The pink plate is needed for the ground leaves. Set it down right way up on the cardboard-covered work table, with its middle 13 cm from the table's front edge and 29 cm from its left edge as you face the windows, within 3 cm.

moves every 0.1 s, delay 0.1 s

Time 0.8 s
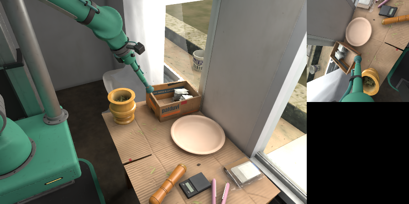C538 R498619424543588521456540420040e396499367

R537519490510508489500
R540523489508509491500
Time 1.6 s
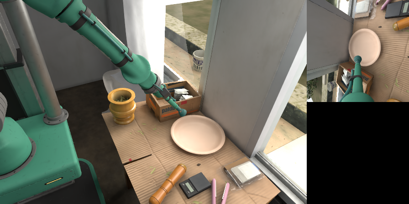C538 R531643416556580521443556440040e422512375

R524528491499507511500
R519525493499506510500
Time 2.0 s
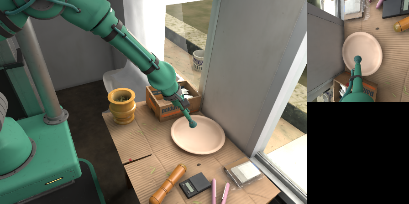C538 R541655413544588515429545445040e439521378

hold
hold
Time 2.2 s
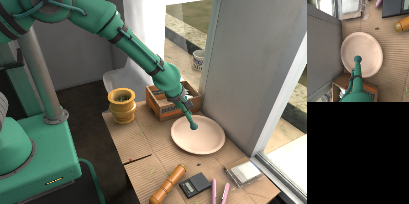C538 R541657413543589515428543446040e442523379

hold
hold
hold
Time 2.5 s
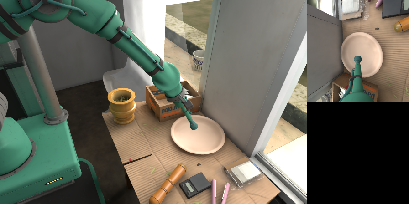C538 R541657413543589515428544446040e441523379

R499498500
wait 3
R506508501497500507500
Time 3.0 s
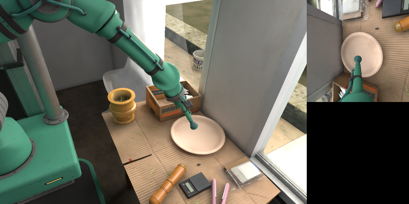C538 R541656413543589515428544446040e441522379

R511517503495500513500
R510523503495500516500
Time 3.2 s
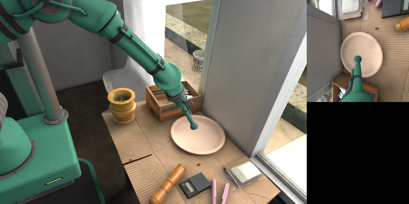C538 R542658413539591513427540445040e444524380

R507522502495500515460
R504520501495500513500
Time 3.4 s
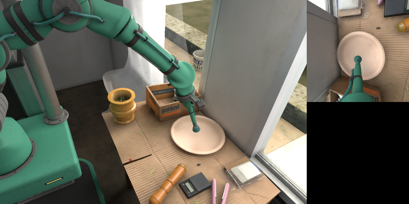C538 R545663414528596510422528444040e451531382

R501517501496500509500
R500513500498500505500
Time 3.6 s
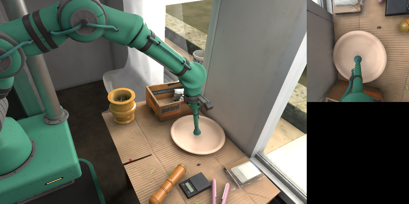C538 R546668414517598506420518443040e458537384

R500509500
R500504500
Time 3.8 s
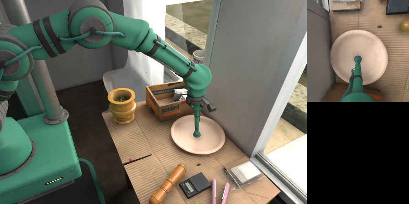C538 R546671414513599504419513442000e461541386

hold
R500502499
